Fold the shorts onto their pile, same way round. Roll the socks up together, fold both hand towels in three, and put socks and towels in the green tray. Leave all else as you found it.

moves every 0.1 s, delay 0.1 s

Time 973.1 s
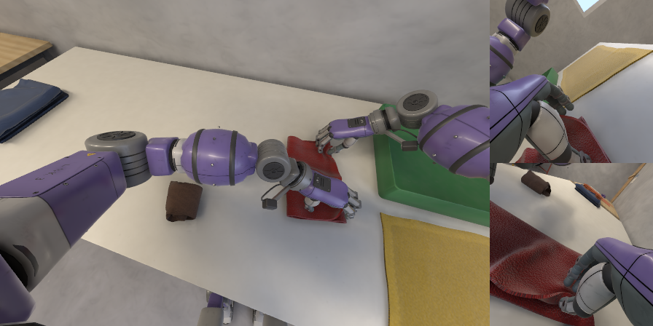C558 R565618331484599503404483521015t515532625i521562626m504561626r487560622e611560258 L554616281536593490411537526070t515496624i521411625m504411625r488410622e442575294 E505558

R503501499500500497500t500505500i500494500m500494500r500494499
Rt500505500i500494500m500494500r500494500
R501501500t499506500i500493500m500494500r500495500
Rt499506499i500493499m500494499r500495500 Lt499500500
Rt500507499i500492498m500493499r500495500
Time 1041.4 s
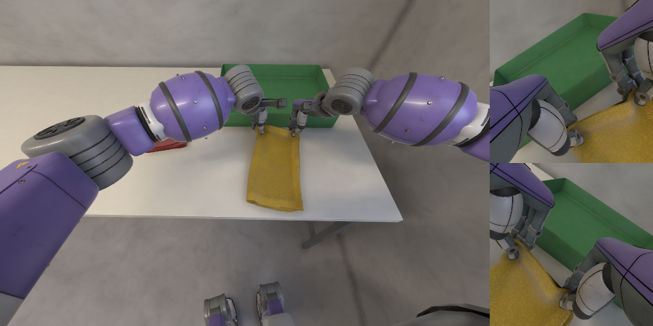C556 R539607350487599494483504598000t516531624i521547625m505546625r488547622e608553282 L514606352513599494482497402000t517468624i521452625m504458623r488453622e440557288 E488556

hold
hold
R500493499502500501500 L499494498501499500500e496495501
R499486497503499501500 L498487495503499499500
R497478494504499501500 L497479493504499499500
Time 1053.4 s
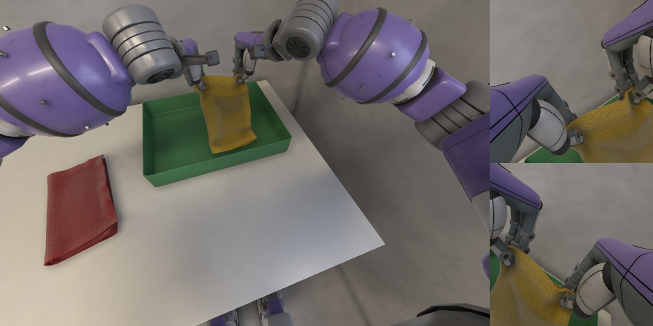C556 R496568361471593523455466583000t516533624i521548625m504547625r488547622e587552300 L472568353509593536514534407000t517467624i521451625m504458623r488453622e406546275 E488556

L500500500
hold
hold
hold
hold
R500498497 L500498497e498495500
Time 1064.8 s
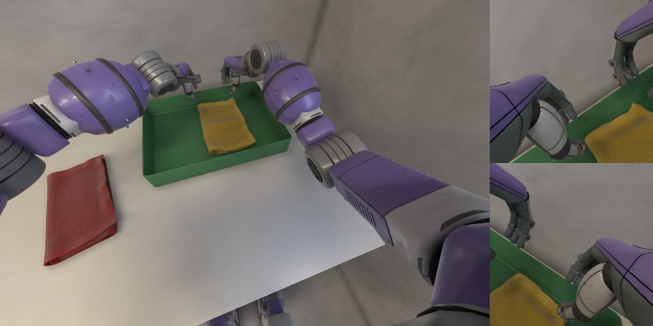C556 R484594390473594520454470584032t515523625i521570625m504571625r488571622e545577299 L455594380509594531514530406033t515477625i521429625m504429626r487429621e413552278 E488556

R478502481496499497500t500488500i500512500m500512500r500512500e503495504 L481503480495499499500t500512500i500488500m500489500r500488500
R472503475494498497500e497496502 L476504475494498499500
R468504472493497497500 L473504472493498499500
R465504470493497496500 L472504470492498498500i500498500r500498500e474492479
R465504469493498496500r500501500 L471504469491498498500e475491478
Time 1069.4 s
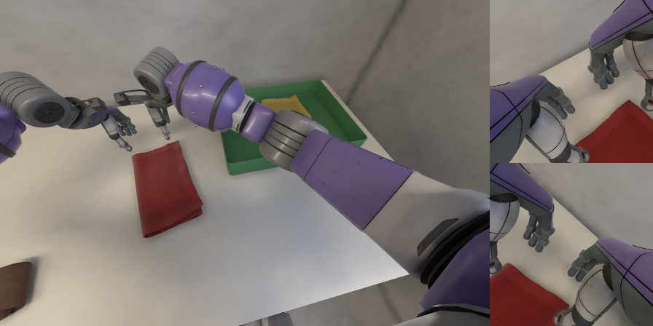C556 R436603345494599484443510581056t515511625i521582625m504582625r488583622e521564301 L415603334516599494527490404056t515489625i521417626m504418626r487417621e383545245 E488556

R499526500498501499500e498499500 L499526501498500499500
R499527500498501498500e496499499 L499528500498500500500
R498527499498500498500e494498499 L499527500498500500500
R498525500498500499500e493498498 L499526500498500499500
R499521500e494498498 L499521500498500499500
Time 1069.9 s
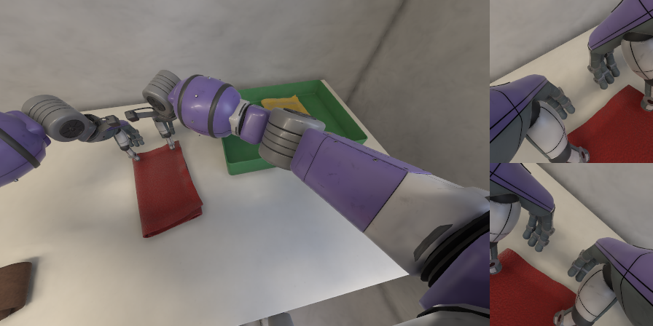C556 R436616344497598481443514581056t515511625i521582625m504583625r488583622e519563301 L414616334517598491526486405056t515489625i521417626m504418626r487417621e385550247 E488556

R500515500499501499500e495499498 L500515500
R500507500e497499499 L500507500
R500502500499500500500
Lm500499500
hold
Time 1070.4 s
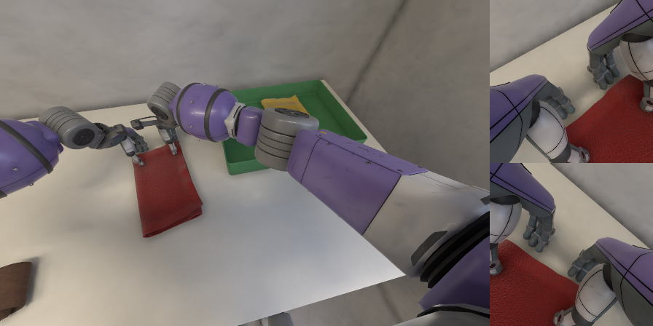C556 R436621345497598480444516582056t515511625i521582625m504582625r488583622e517563300 L414621335518598490526485405056t515489625i521417626m504418625r487417621e386551248 E488556

R500502499500500500500t500503500i500497501m500498501r500497500 Lt500497500i500502500m500503500r500503500
Rt500505500i500495501m500495501r500495500 Lt500495500i500505500m500505500r500505500
R500502499501500500500i500495500r500495500 L500502500500500500500r500505500
Rt500505500i500494500m500495500r500495500e503498502 Lt500495500i500505500m500505500r500505500
R501503499500500501500t500504500i500493500m500495500r500495500 L500502500501500500500i500505500m500504501r500505500
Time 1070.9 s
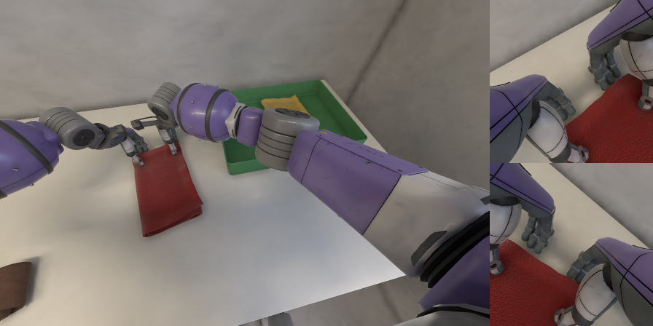C556 R436621345497598480444515582049t515514625i521578626m504578625r488579622e518563300 L414622335517598490526485405049t515486625i521421626m504422625r487421622e386551248 E488556

R501503500500500501500t500504500i500494500m500495500r500495500e504496503 Lt500496500i500505500m500504501r500505500
Rt500504499i500493499m500495500r500495500e502496502 L500502499501500500500t500495500i500506500m500504501r500505500
R500502500501500500500t500505499i500493499m500496500r500495500 L499502499501499501500t500495500i500506500m500505500r500505500
R500503500t500505500i500494500m500495500r500495500e503498501 L499502499501499501500t500495500i500506500m500506500r500505500
R500503500501500501500i500496500r500495500e504498502 L500503500501500500500t499494500i500506500m500506500r500505500
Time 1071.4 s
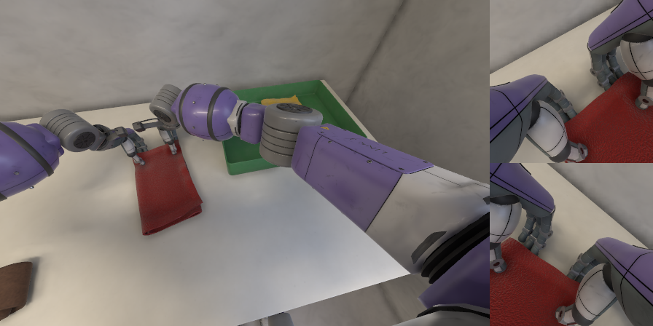C556 R436622345496598482444513582035t515518624i521567625m504571625r488570622e519561302 L414622334517598492527487404037t516482625i521430626m504430625r487429622e386552247 E488556

R501502500501500501500t500505500i500496500m500496500r500495500 Lt499494500i500506500m500505500r500505500
R501503500t500506500i500495500m500496501r500495500 L500503500501500500500t500493500i500506500m500505500r500505500
R500503500501500500500t500507500i500495500m500496500r500495500 L499503500502500501500t500497499i500506500m500506500r500505500
Rt500503500i500495500m500495500r500495500 Lt500498499i500506500m500506500r500505500
R500503501t500502500i500494500m500495500r500495500 Li500506499m500506499r500505500
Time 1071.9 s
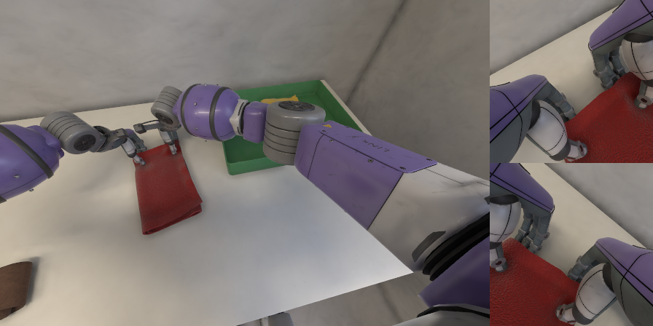C556 R436622345495598483444511582027t515520625i521561626m504564625r488563622e520561303 L414622334516598494527489404028t516481625i521439626m504438626r487437622e385552246 E488556

Ri500494500m500495500r500495500 Li500507499m500507499r500505500
Ri500494499m500495500r500495500 Li500506500r500505500
Ri500493499m500495500r500495500 Lm500505500r500505500
Ri500493499m500495500r500495500 Li500505500m500505500r500505500
Rm500495500r500494500 Li500507499m500505500r500505500
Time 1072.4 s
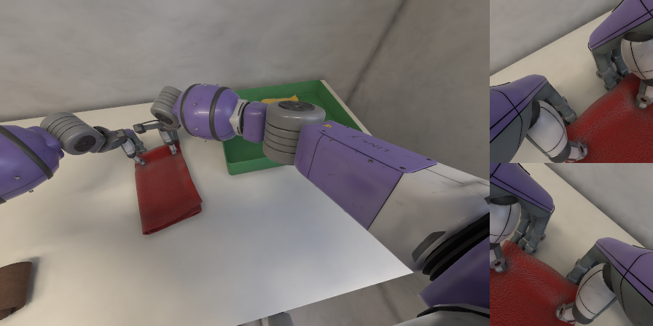C556 R436622345495598483444511582022t515519625i521555626m504557625r488556622e520561303 L414622335516598494527490404022t516482625i521446626m504444625r487444622e385552246 E488556

Ri500494499m500495500r500494500 Li500507498m500506499r500505500
Ri499494498m500495500r500494499 Lm500506499r500506500
Rm500495499 L500502500t500484497i499507497m500503498
R501502500501500501500t500509499i499496499m500498499 L500501500t501467491i498514493m501507496
R501501500t501526494i499488495m500496497r500498500 Lt503454483i497521489m501510494
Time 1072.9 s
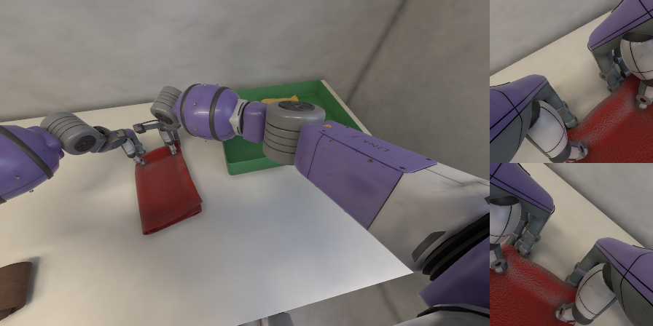C556 R435622345495598483444511582017t516518625i521551626m504550626r487549622e520561303 L414622335516598494527489404014t516482624i521454624m504452625r487452622e386552246 E488556

R501501500t503541486i498479490m500492495 L499500500501500500500t504457482i497521488m501510494
R500501500501500500500t504547479i496474486m501488493 Lt504459482m500510495
R500500501t503541481 L498500500501500501500
R501499501i497474486 L498499500501500501500t504460481
R501499501501500500500t504541481i496474486m503489495 L499499500t504459481m500510495
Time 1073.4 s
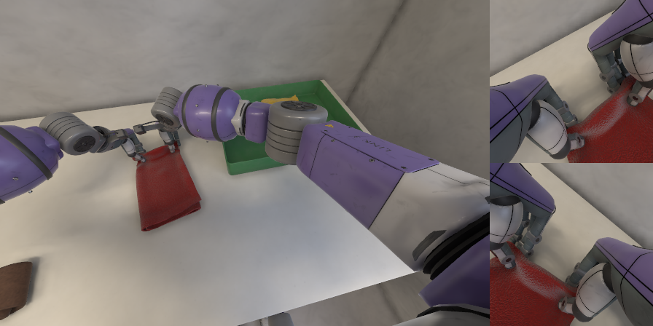C556 R436622344494599484444510582004t517529624i521549625m503547624r487547622e521561303 L414622334516599495527490404002t517471624i521453624m505456623r487453622e385552246 E488556

Rm503488495 L499499500
R501500501t504542480m503487494
Lt504459480
hold
hold
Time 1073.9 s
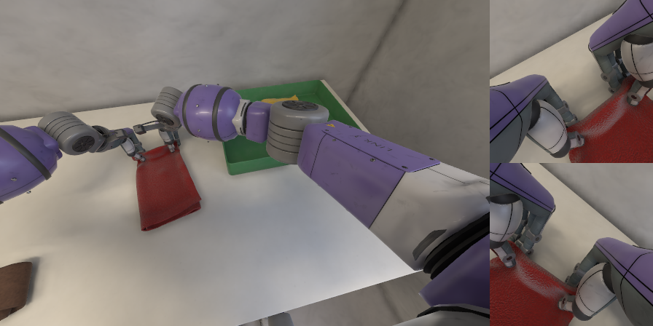C556 R436621344494599485444509582004t517530624i522550626m504547625r487547622e522561303 L414621334516599495527491404001t517470624i521452625m505456624r487453622e385552246 E488556

R501497500t504542479 L500497499501500500500
R501493499501500501500e505494504 L500493499
R501487499e507491506 L500488498501500501500
R502484498501500501500 L501484498502500501500
R502482497501500501500 L501482497
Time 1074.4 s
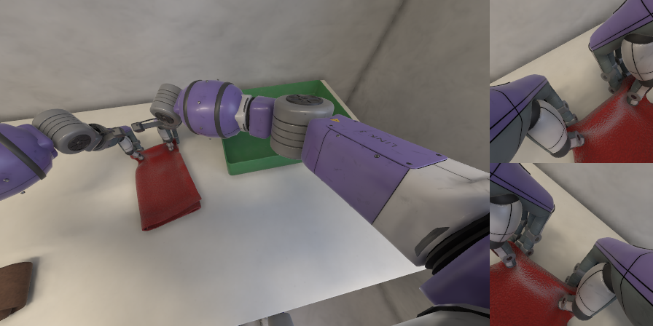C556 R436617344492599486444507582004t517530624i522550626m504547625r487547622e524558305 L415617334515599497527493404000t517469624i521452625m505456624r487453622e384550244 E488556

R502481498501500501500 L500481497502500500500
R502482498501500501500 L500482497
R502482498502500501500 L501483497501500501500
R502485498 L501486497501500501500
R501490499 L500490498501500500500
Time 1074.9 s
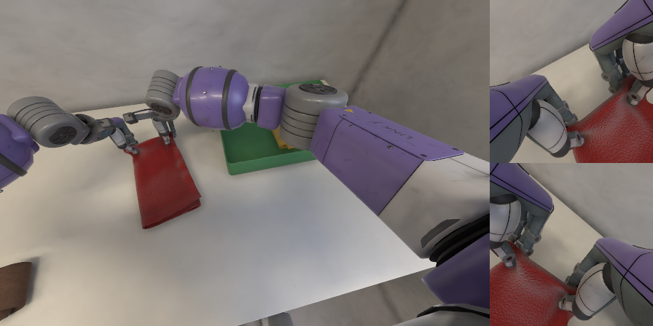C556 R437607342491599489443503582004t517530624i522550626m504547625r487547622e528555307 L415607332514599500527496404000t517469624i521452625m505456624r487453622e382547241 E488556

hold
R501499500
R501500500
hold
hold
R501494499501500500500 L500494498501500500500
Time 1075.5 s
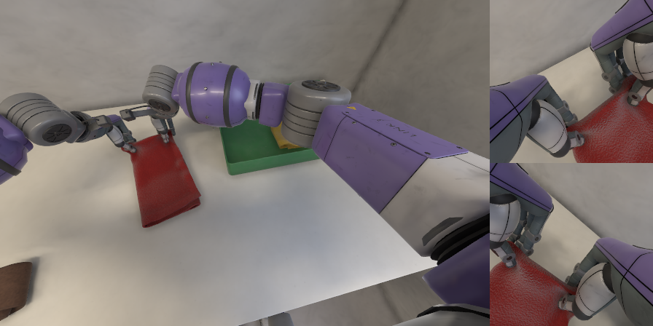C556 R437606342491599489443504582004t517530624i522550626m504547625r487547622e528555307 L415606332515599501527497404000t517469624i521452625m505456624r487453622e382547240 E488556

R502486497502500501500 L501486496502500501500
R503478494502500502500 L501478493503501501500
R503473493503500502500e510487506 L502473492503501501500
R504468492503500502500 L503468491504500501500
R505466492504500503500 L504467491504500501500e495487489
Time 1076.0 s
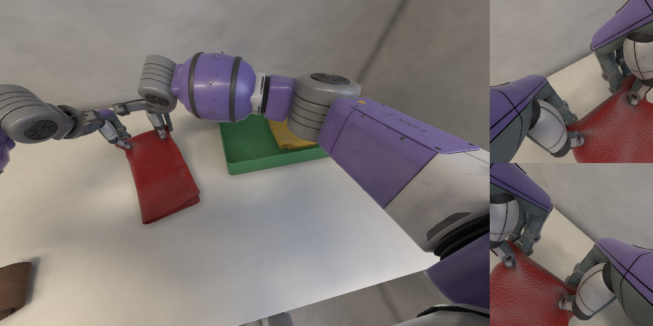C556 R437598340488599493443499582004t517530624i522550626m504547625r487547622e532552309 L416598330513599505526501404000t517469624i521452625m505456624r487453622e380544237 E488556

R506465492504500503500 L504466492504501501500e496486491
R507466493504500502500 L505466492504501501500
R506467493503500502500 L505467493504501501500
R507466494504500503500 L506467494505501501500
R507467495504500503500 L506468495505500501500
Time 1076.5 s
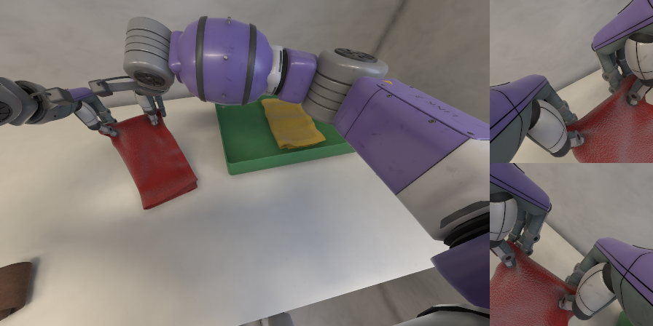C556 R440580336484599500444491582003t517531624i522550626m504548626r487547622e537545312 L418580326511599513525509404000t517469624i521451625m505456624r487453622e378538232 E488556

R508466496504500503500e510483503 L507466496505500501500
R510465497504500503500e512482503 L509464497505501502500
R513462498505500503500e514484502 L511463497506501502500
R515462498505501504500e515484502 L514462498506501501500
R517462499505501504500 L516462499506501501500
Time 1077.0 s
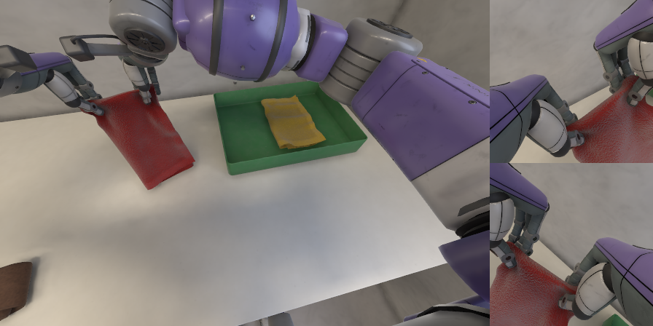C556 R445560334477597509445480581003t517531624i522551626m504548626r487547622e545535313 L423560324508597524524521405000t517468624i522451625m505456624r487453622e378533232 E488556

R520464500505501503500 L519464500506502501500
R521467501505501503500 L520468501505501501500e503488513
R523474502504502502500 L521475502504501501500
R523481503503502502500 L522481503503502501500
R523490504 L522490504
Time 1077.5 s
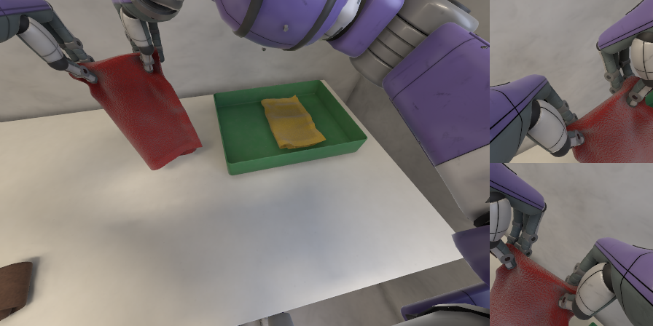C556 R456543335472594518448470580003t517531624i522551626m504548626r487547622e555530313 L434544325507594532522530407000t518468623i522450625m505456624r487453622e381528240 E488556

R523496504500501500500 L522496505501501500500
R525499504499502500500 L523500506500502500500
R527500505500502500500 L525500506
R528500505500502500500e527499494 L527500507500502500500
R530500506500503500500e528499493 L529500507500503500500
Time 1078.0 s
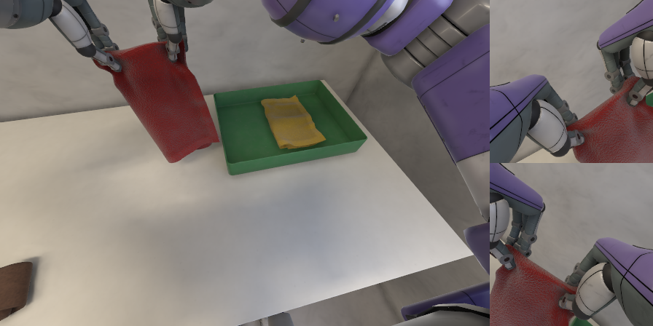C556 R467542337472594519450469581003t517531624i522551626m504548626r487547622e564530312 L445542328508594533519531407000t518468623i522450625m505456624r487453622e385527249 E488556

R531499506500503500500 L530500508500503500500
R533500506500503500500 L532500508500503500500e517494525
R534499507500503500500 L533499509500503500500
R535500507499503500500 L534500509500503500500
R537500508499503500500 L535500510500503500500
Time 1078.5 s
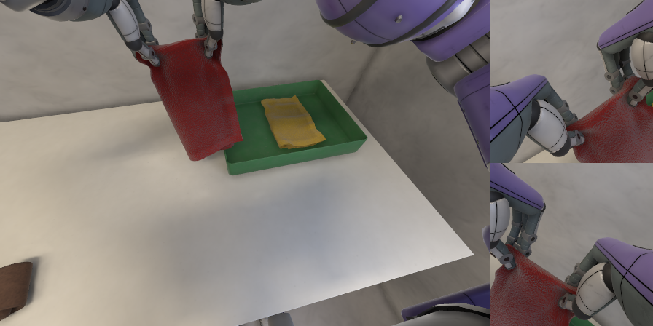C556 R483541340473594521455469583003t517532624i522551626m504548626r487547622e579531307 L461541332509594533514531406000t518468623i522450625m505456624r487453622e393525263 E488556

R538500508500503500500 L537500510500504500500
R540500508500503500500 L539500511500504500500
R541500508500504500500e531499479 L539501511500504500500e528495522
R540500508500504500500 L539501512500504500500e529494521
R537500508500503500500 L536500511500503500500e528497519
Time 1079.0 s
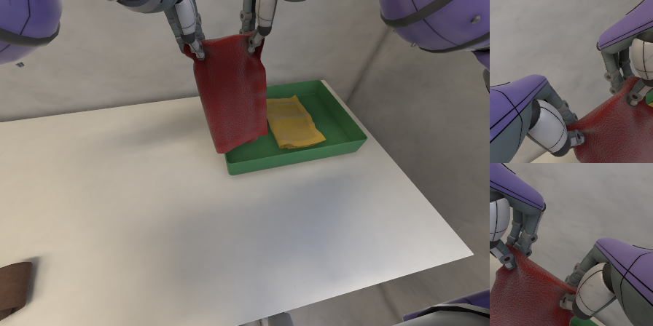C556 R504541344474594522460469586003t517532624i522551626m504548626r487547622e595532298 L480541337511594532508531405000t518468623i522450625m505456624r487453622e407523276 E488556

R530500507499503500500 L529500509500503500500e522499514
R522500506 L522500507e517499510
R513499503 L512500504e509499505
hold
hold
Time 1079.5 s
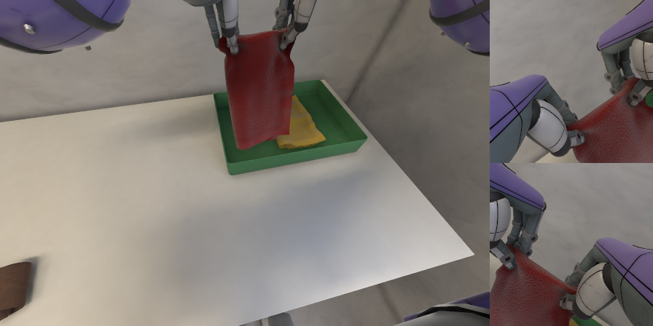C556 R517541347475594522463469588003t517532624i522551626m504548626r487547622e604532290 L494541341512594531505531405000t518468623i522450625m505456624r487453622e418522283 E488556

hold
hold
hold
hold
hold
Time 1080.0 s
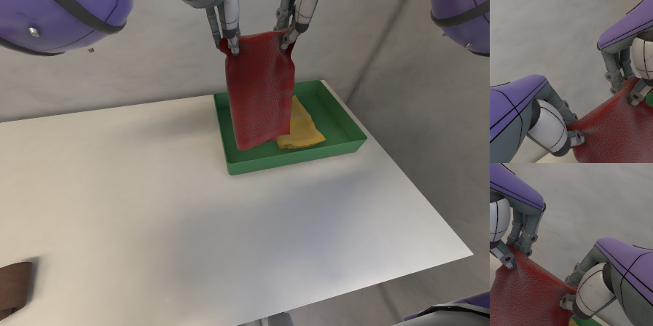C556 R518541347475594522463469588003t517532624i522551626m504548626r487547622e605532290 L494541342512594531505531405000t518468623i522450625m505456624r487453622e418522283 E488556

hold
hold
hold
hold
hold
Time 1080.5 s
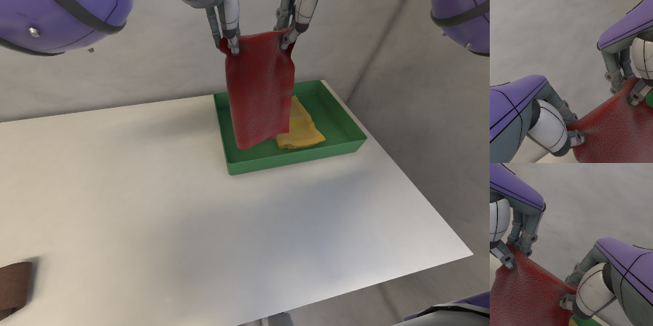C556 R518541347475594522463469588003t517532624i522551626m504548626r487547622e605532290 L494541342512594531505531405000t518468623i522450625m505456624r487453622e418522283 E488556

hold
hold
hold
hold
hold
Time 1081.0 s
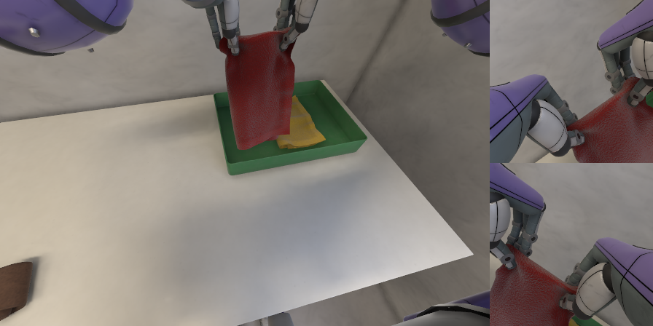C556 R518541347475594522463469588003t517532624i522551626m504548626r487547622e605532290 L494541342512594531505531405000t518468623i522450625m505456624r487453622e418522283 E488556

hold
hold
R498505500 L498505500
R497511500 L497511500
R495517500 L495518500
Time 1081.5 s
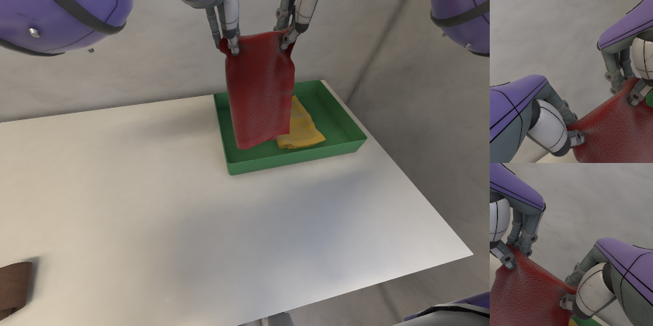C556 R517542347475594523463469588003t517532624i522551626m504548626r487547622e604533290 L494542342512594532505531405000t518468623i522450625m505456624r487453622e418522283 E488556

R494520500 L494522499
R495524499 L494524500
R497526500 L496526501
R498527503 L498528503500501500500e495514498
R499527505 L499528504e498513499
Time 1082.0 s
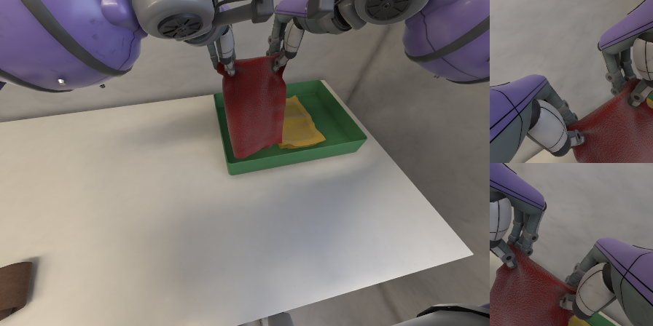C556 R515554347475594522463469588003t517532624i522551626m504548626r487547622e605538290 L492554342512594531504531405000t518468623i522450625m505456624r487453622e414531282 E488556

R499528507 L499529506e498515499
R499527508 L499527509e501515500
R499527510 L499527510e499515499
R499526511 L499526511
R499524512 L498524512
